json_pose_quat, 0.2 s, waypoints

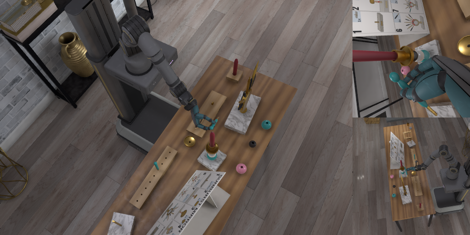R 569 -129 940, 99 15 0, 9 -56 -83, 9, tips 12 27 105, 19 49 105, 3 49 105. Base. Camera 851 -629 2103, -33 34 -88, 83 55 -10
{"arm": {"position": [0.569, -0.129, 0.940], "rotation": [0.376, -0.648, 0.282, -0.600], "gripper": 0.009, "thumb": [0.012, 0.027, 0.105], "index": [0.019, 0.049, 0.105], "middle": [0.003, 0.049, 0.105]}, "base": [0.000, 0.000, 0.000]}

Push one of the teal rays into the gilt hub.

{"arm": {"position": [0.613, -0.085, 0.934], "rotation": [0.420, -0.612, 0.350, -0.571], "gripper": 0.000, "thumb": [0.012, 0.030, 0.105], "index": [0.018, 0.048, 0.105], "middle": [0.003, 0.047, 0.104]}, "base": [0.000, 0.000, 0.001]}
